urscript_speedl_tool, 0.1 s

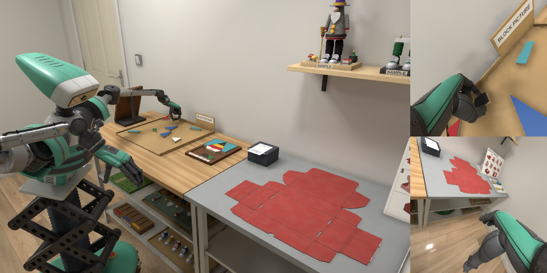R -286 499 826, 0 100 0, 100 0 -8, 96, tips 15 -12 123, 21 106 124, 4 106 125, -13 107 122, -28 104 102. L -227 675 1919, -2 100 1, -86 -1 -51, 11, tips 15 -29 124, 16 -65 125, 7 -43 68, -10 -40 61, -21 -40 55. Base. Camera 725, -1 39 92, 100 3 0

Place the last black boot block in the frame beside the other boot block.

speedl(in_tool([0.000, 0.000, 0.000, 0.00, 0.00, 0.00]), a=5) # right
rq_move(0) # right
set_thumb([0.000, 0.000, 0.000]) # right
set_index([0.000, 0.000, 0.000]) # right
set_middle([0.000, 0.000, 0.000]) # right
set_ring([0.000, 0.000, 0.000]) # right
set_little([0.000, 0.000, 0.000]) # right
speedl(in_tool([0.263, 0.056, -0.029, 0.00, -0.01, -0.13]), a=5) # left
rq_move(255) # left
set_thumb([0.000, 0.000, 0.000]) # left
set_index([0.000, 0.000, 0.000]) # left
set_middle([0.000, 0.000, -0.015]) # left
set_ring([0.000, -0.004, -0.014]) # left
set_little([0.000, 0.000, 0.000]) # left
set_base([0.000, 0.000, 0.00])
